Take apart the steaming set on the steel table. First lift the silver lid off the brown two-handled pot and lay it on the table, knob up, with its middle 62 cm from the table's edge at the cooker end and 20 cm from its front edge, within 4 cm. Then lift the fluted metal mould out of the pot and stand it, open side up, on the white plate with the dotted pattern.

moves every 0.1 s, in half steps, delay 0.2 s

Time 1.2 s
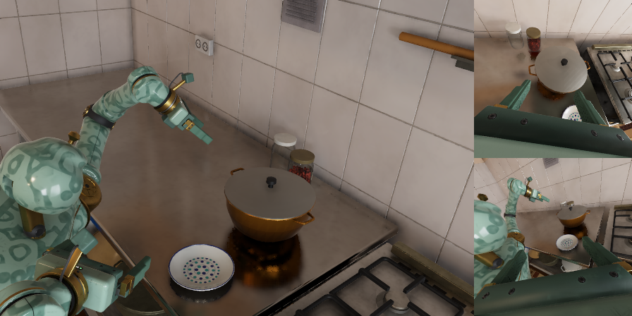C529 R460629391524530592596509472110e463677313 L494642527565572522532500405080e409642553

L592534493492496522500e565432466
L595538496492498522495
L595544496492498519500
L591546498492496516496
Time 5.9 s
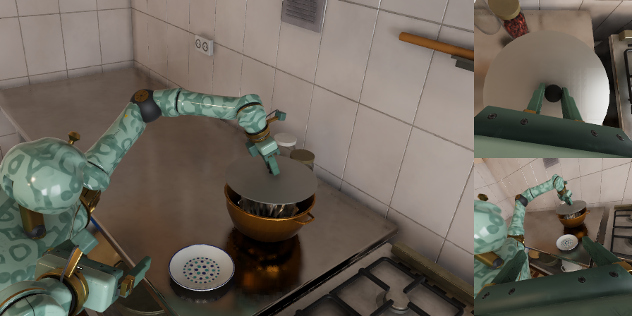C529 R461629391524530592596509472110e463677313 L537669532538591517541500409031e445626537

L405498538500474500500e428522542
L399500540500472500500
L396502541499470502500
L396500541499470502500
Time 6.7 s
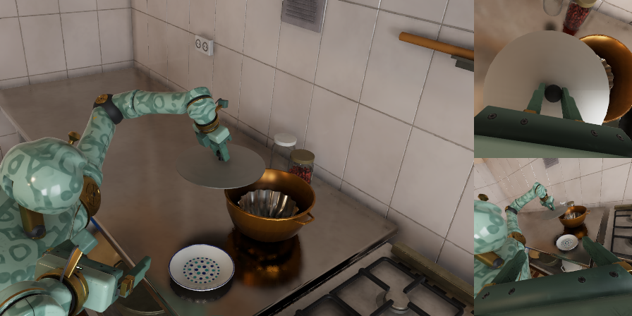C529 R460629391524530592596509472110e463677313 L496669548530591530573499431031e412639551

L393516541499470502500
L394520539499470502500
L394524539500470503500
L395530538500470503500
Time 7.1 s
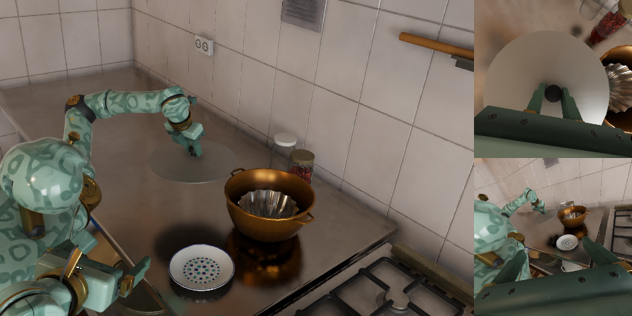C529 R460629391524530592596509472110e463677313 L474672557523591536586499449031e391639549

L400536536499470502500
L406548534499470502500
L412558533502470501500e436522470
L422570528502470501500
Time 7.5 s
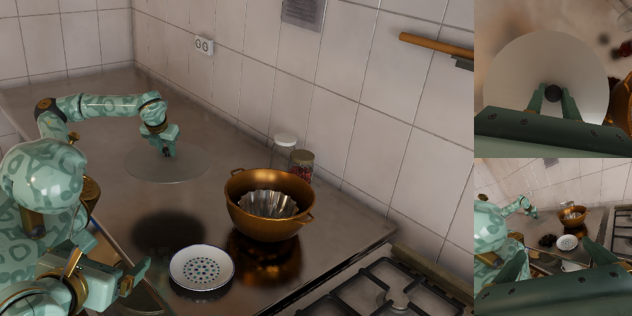C529 R460629391524530592596509472110e463677313 L453681565514591540595499468031e373641542

L435580521499470502500
L454586514499472502500
L472584508500476500500
L485574503500484500500e501526508
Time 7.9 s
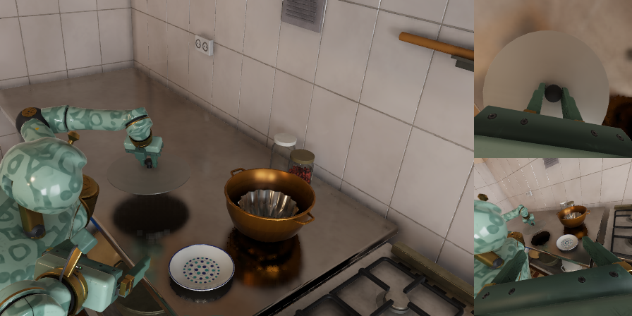C529 R460629391524530592596509472110e463677313 L440698570504591542599500490031e365647538

L492560501499490502500
L496546499
L498534499
L500518497
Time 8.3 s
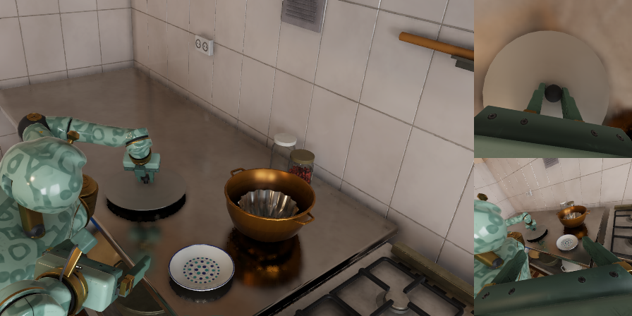C529 R460629391524530592596509472110e463677313 L438711570500591542600500498031e366652540

hold
hold
L498508499500500500524
hold
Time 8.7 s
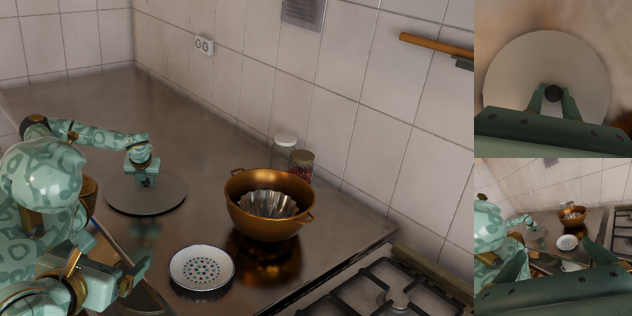C529 R460629391524530592596509472110e463677313 L438713570501591542600500498031e366652540

hold
hold
L498496499
L501472496499506502500
L505444491498514506500
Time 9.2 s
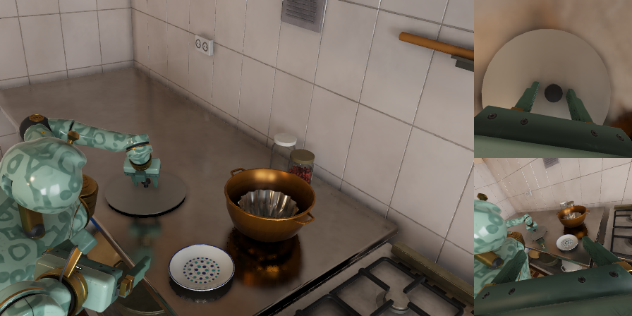C529 R460629391524530592596509472110e463677313 L438714570501591542600500498055e366653540

L510434485497522510500e507468495
L517438480495530512500e511470499
L525444476494534513500e520468504
L532448474494536513497
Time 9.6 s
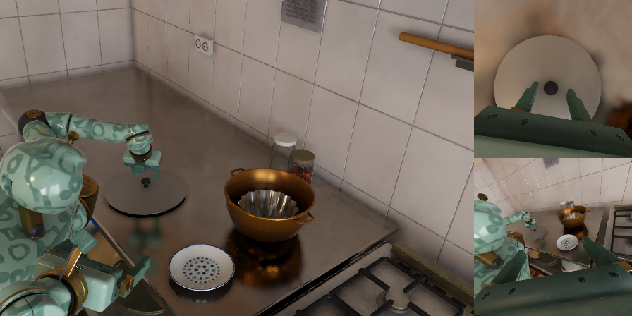C529 R460629391524530592596509472110e463677313 L440702568501591541599505486055e367646539

L538456470495536512500
L544460466495536512500
L545466465495536512500
L548470465495536512495
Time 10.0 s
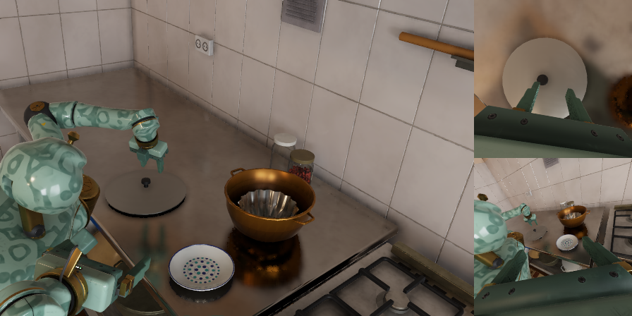C529 R460629391524530592596509472110e463677313 L447690562503593537590513460052e374639542

L552474463497536510500
L553478461497536510500
L553482461497536510500e560490519
L553486461497536510496e561496517
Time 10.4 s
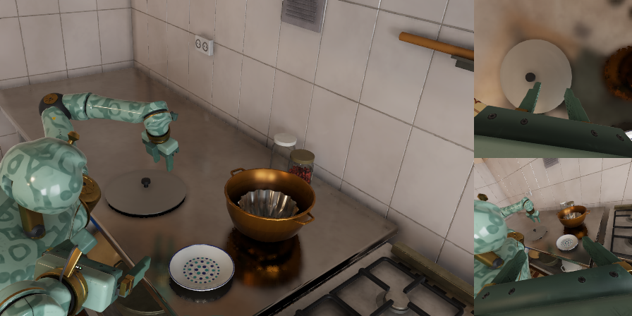C529 R460629391524530592596509472110e463677313 L458684554504594533575519436047e386635545

L555490462495536509500
L556492461495536509497
L556492461496536507500
L556494461496536507500
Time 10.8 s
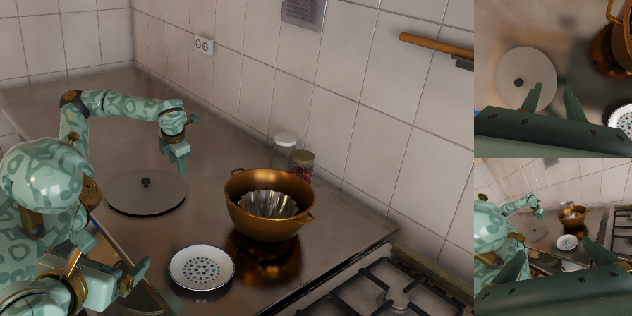C529 R460629391524530592596509472110e463677313 L470680545504596529553522418040e400634548

L559498461496538507500
L559500461498538506496
L558500462498536506500
L558498462498536506497
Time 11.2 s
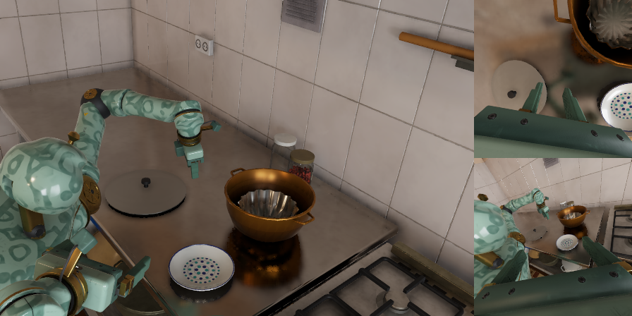C529 R460629391524530592596509472110e463677313 L483679537505597525527523406036e414632549

L559500461496538505500
L559502461496538505500
L559502461496538505500
L559500461497538503496
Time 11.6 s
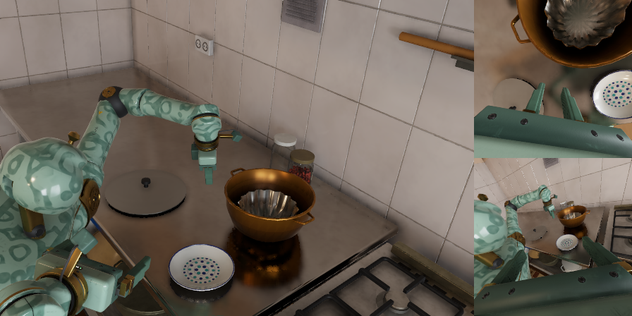C529 R460629391524530592596509472110e463677313 L496679529506598521499521402033e427627544

L559500461497538503500e552484473
L557502459497538503497
L559506461497538503500
L559508461499538502500
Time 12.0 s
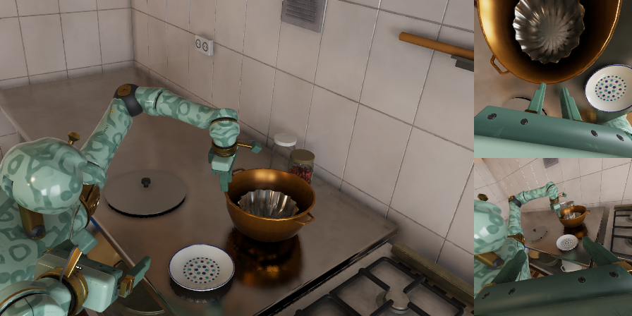C529 R460629391524530592596509472110e463677313 L509679520507598517470519406026e439623538

L555514465497536500500
L547520472497534500500
L528516485500522500500
L509508495501508498497
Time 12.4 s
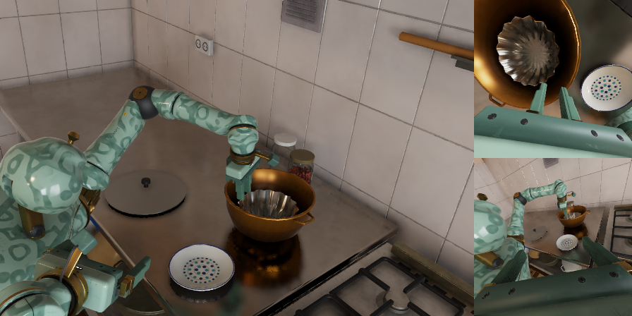C529 R460629391524530592596509472110e463677313 L521681512508599513445515418026e450623531

L500500500500502497497
hold
hold
hold
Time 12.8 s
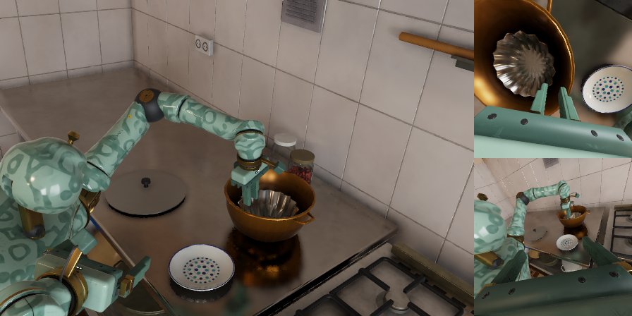C529 R460629391524530592596509472110e463677313 L523683511509599512440515422023e451623531

L502528504
L504556508
R500502500 L507570511
L505568509e514532512
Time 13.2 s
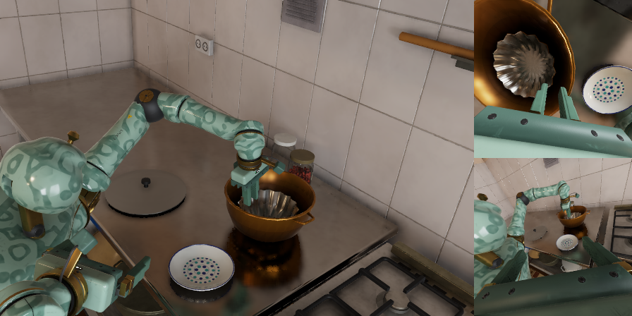C529 R460629391524530592596509472110e463677313 L524686511509599512440516422023e452625532

L504560508
L505552507
L502540504
L500528503
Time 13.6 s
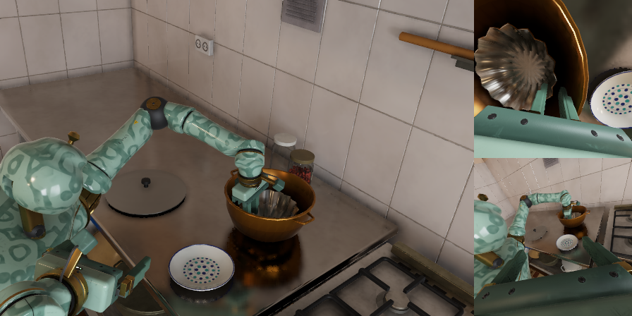C529 R460629391524530592596509472110e463677313 L525700514509599512440516422023e455631534

L500516503
hold
L498500499500498500500
L498500499500498500477
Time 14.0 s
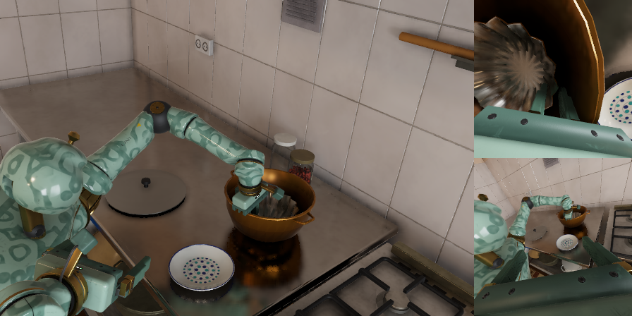C529 R460629391524530592596509472110e463677313 L525705514509599512440516422023e455633534

hold
hold
hold
L497502500
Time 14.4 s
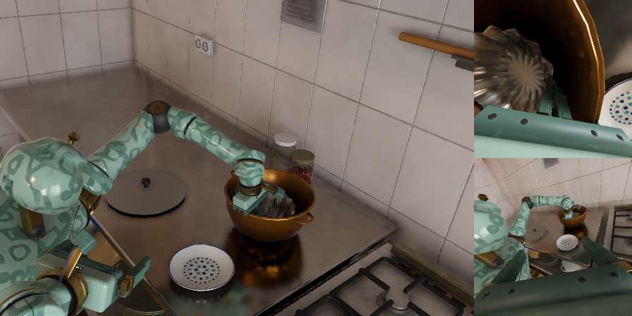C529 R460628391524530592596509472110e463677313 L526705514510599513441517421005e456632534

L497486500499502502500
L497468500500502500500
L500448500507500495500
L500438503515500489500
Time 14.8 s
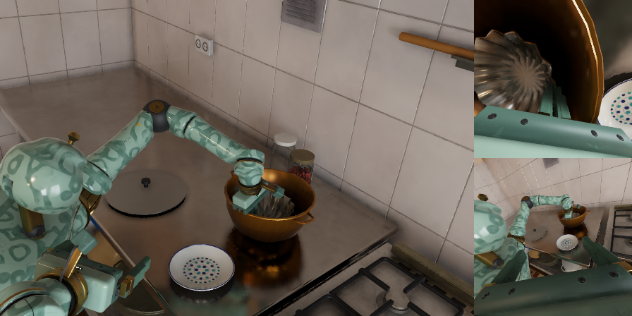C529 R460629391524530592596509472110e463677313 L525702514510599514440517422003e455631534

L499458502511500491500
hold
hold
hold
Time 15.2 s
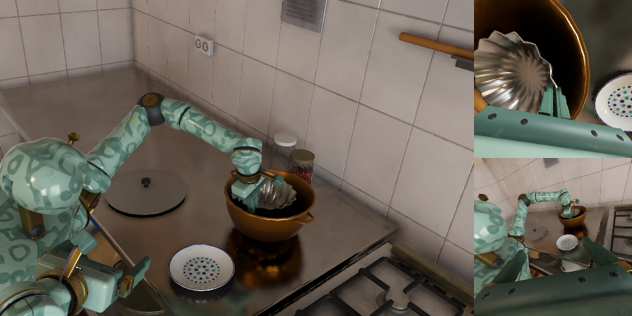C529 R460628391524530592596509472110e463677313 L526692515516597520441525423003e452626532

L497466497504502498500
L494434495e486474491
L481416482505504497500
L470416467507504495500
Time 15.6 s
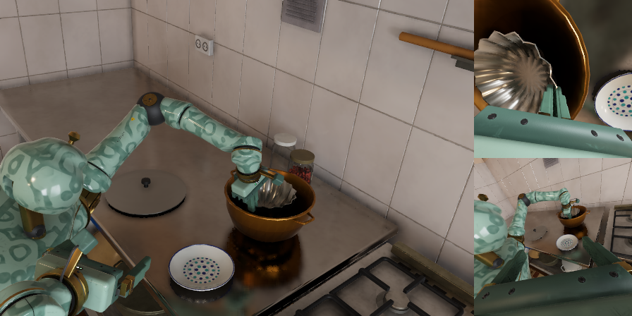C529 R461629391524530592596509472110e463677313 L526688514516596521441526424003e451624531

L456426450509506492500
L443440437511506493500
L434460429511506493500
L431474421508506494500
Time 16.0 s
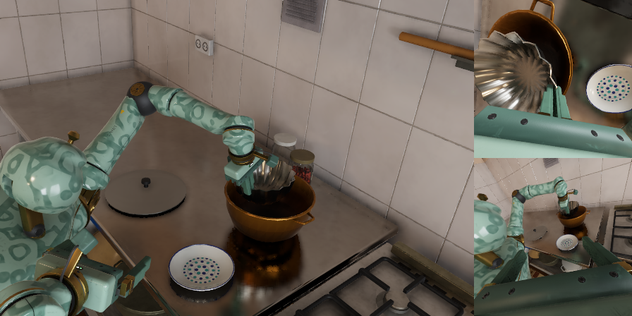C529 R460629391524530592596509472110e463677313 L518671506521594525439533428003e443614528

L427488418504508498500e482476485
L426500417502508501500e492484485
L426512417497508503500e508496491
L426522417495506506500e518502491
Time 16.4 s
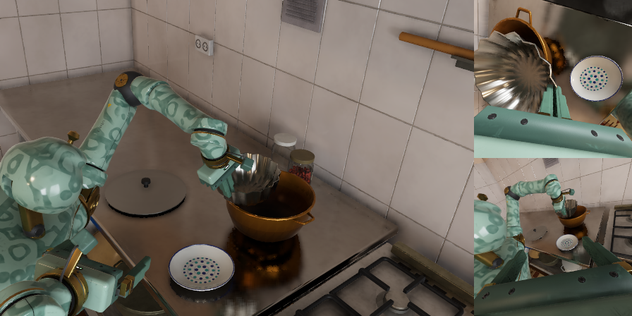C529 R460629391524530592596509472110e463677313 L504666489526592529437538433003e439609525

L429540420494506508500
L435558425491506511500
L445574438489506509500
L453586450491506508500
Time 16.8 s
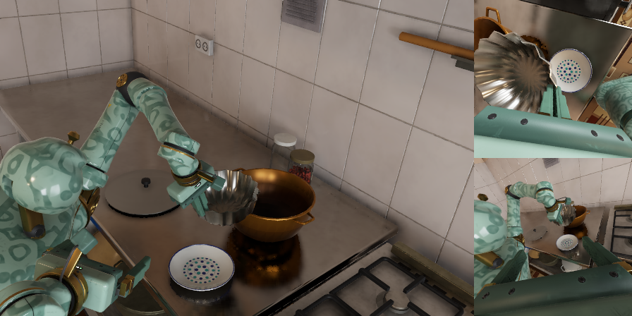C529 R460629391524530592596509472110e463677313 L489672471523594525432534434003e445609521

L467590465494506508500e553526487
L478588476495504506500e560544493
L487578487e551542495
L494564492e538530492
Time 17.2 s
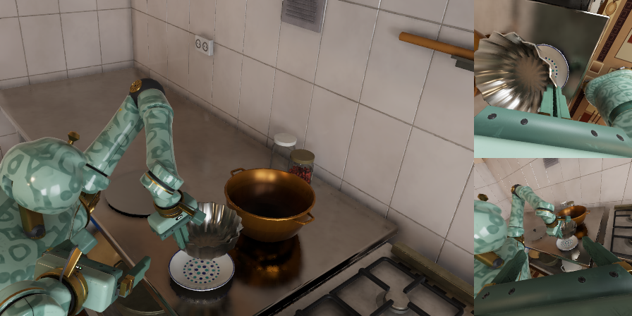C529 R460628391524530592596509472110e463677313 L480689462518596519428526436003e456615518

L495548496e529526496
L496534499e524528502
L497520500
hold
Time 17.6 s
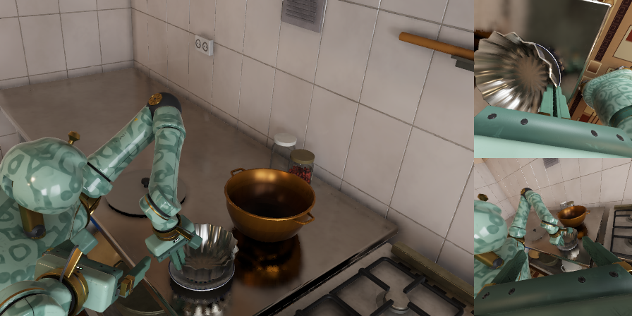C529 R460628391524530592596509472110e463677313 L479702460518597518427525436003e464622517

hold
hold
L500504500499500502527
hold
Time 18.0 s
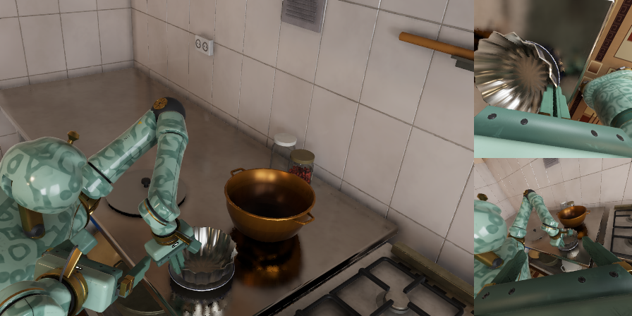C529 R460629391524530592596509472110e463677313 L479703460518597518428525436003e465623517

L498502499
hold
L498496499
L495476496501502498500
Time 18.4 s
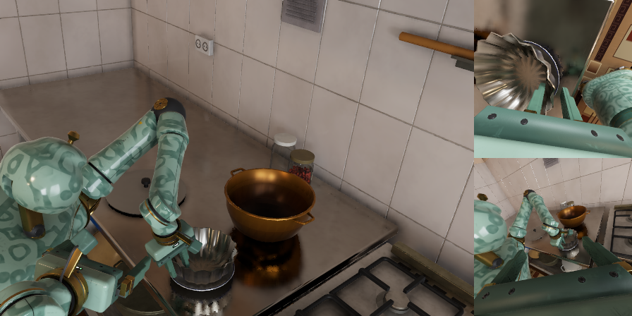C529 R460629391524530592596509472110e463677313 L479703460517597517428525435030e465623517

L489452491503500497527
L482430487508500491500
L479418482513500485535e466442466
L477422481514500486500e470448464
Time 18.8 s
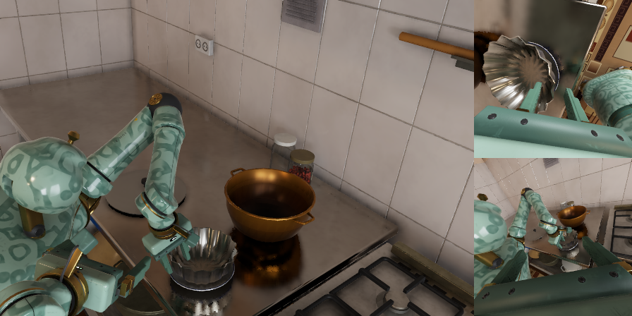C529 R460629391524530592596509472110e463677313 L477693459521596520428529437057e460617515

L482438485511500491500e491478477
L489464491505500494500e502496491
Le503502497
hold
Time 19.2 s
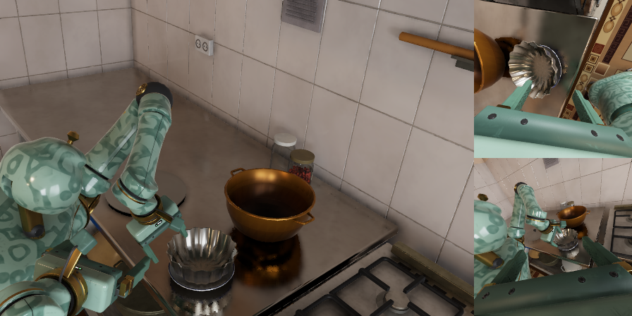C529 R460629391524530592596509472110e463677313 L474679455529592527431539439080e457611510

L499502502
hold
hold
hold
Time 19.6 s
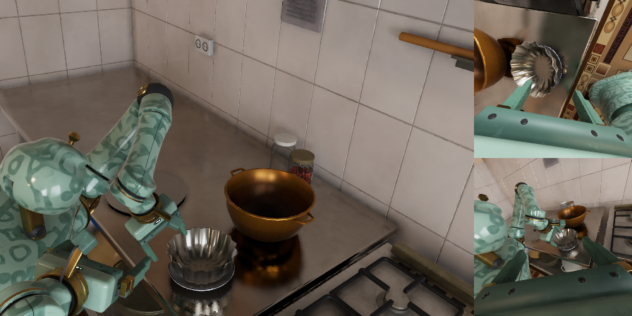C529 R460628391524530592596509472110e463677313 L473679455529592527431540439080e458611510

hold
hold
hold
hold
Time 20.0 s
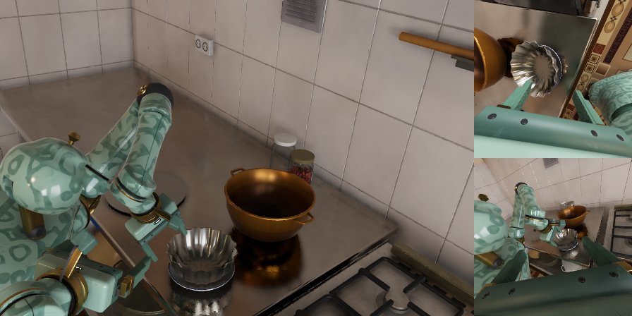C529 R460629391524530592596509472110e463677313 L473679455529592527431539439080e458611510

hold
hold
hold
hold
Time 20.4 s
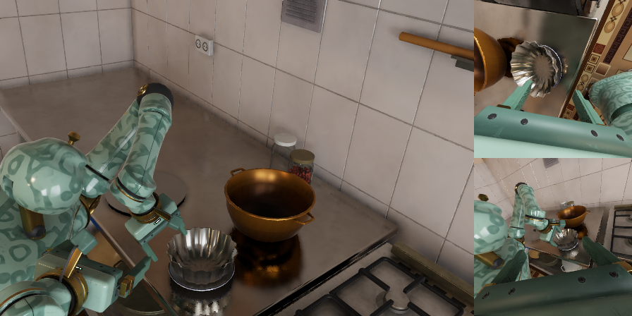C529 R460629391524530592596509472110e463677313 L473679455529592527431539439080e458611510

done
